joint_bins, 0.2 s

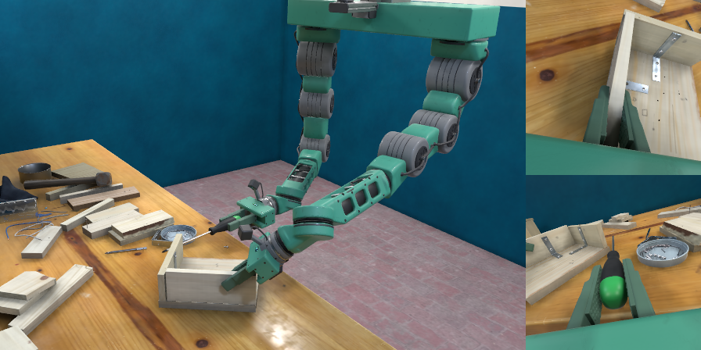R joints -26 -13 -4 105 86 37 76, 536 -114 48, 99 -10 -7, -10 -99 1, 27. L joints 2 35 34 18 64 -70 133, 749 116 61, 49 -59 -64, -77 -64 0, 14. Torso joints 251. Base. Camera 1410 844 692, -68 -64 -36, -69 73 2

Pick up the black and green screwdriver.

128 121 135 142 144 120 120 3 128 129 127 128 128 128 128 0 128 128 128 128
